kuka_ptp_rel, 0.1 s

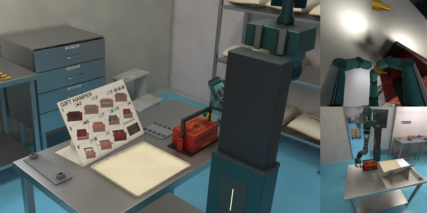R joints -69 25 90 -29 -99 -118, 272 412 46, -13 5 -99, -99 0 13, 14, tips 0 -14 135, 14 8 136, -14 8 136. Torso joints 724. Base. Camera -1283 -625 936, 68 62 -40, 69 -73 4

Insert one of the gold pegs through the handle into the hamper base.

PTP_REL {A1 -0.23, A2 -0.06, A3 0.09, A4 0.01, A5 -0.02, A6 -0.04}
GRIP(0.0)
